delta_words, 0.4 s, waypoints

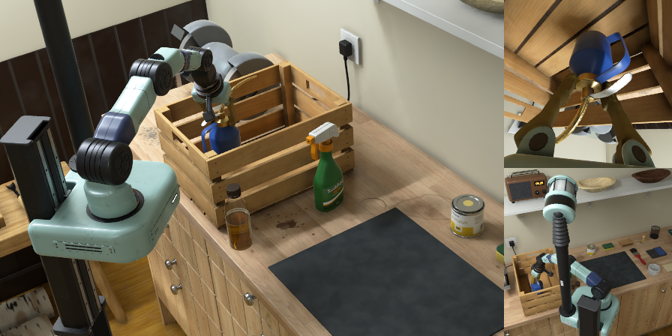R -190 1068 1798, 12 93 35, -95 0 32, 39. Camera 1254, -6 56 82, 99 11 0

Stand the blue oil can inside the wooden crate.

R left 8 down 57 away 11 ccw 5 close 10
